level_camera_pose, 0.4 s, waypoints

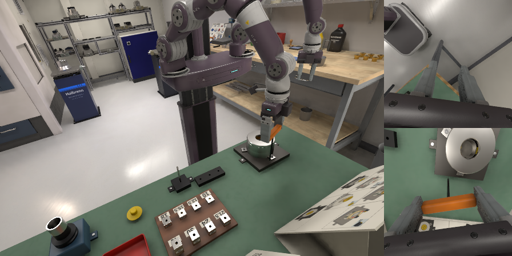R 232 395 539, 1 100 0, 70 -1 72, 89. L 516 359 912, 0 100 1, 91 1 -41, 40. Base. Camera 1420, -6 54 84, 99 12 0
R558599385501600500570499572089 L629590478500600501591501459040 B500500500

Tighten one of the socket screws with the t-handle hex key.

R561598390501600500521500598079 L629590478500600500591500458040
